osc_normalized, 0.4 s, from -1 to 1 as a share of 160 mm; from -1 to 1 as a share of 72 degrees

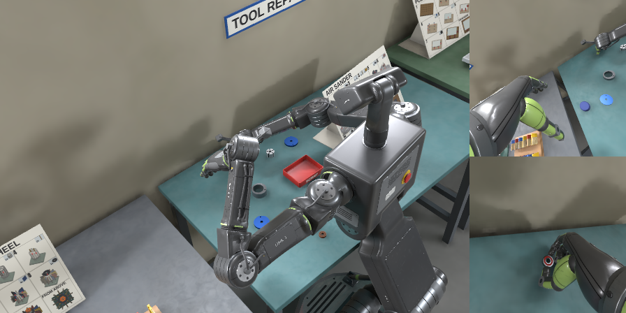R 643 -15 859, 16 13 -98, 65 -76 1, 15, tips 16 25 105, 18 66 105, 6 44 71, -10 40 63, -22 39 57. L 291 342 1248, 0 0 -100, -100 0 0, 96, tips 15 12 123, 21 -106 124, 4 -106 125, -13 -107 122, -28 -104 102. Base. Camera -469 950 2266, 55 -47 -69, -71 -70 -10

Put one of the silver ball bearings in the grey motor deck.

[-0.005, -0.006, -0.019, 0.000, 0.000, 0.000, 0.51, -0.001, -0.026, 0.008, -0.005, 0.030, 0.010, -0.003, 0.000, 0.020, -0.002, 0.000, 0.019, -0.001, 0.002, 0.019, -0.002, 0.000, 0.001, 0.000, 0.000, 0.000, -1.00, 0.000, 0.000, 0.000, 0.000, 0.000, 0.000, 0.000, 0.000, 0.000, 0.000, 0.000, 0.000, 0.000, 0.000, 0.000, 0.000, 0.000, 0.000]
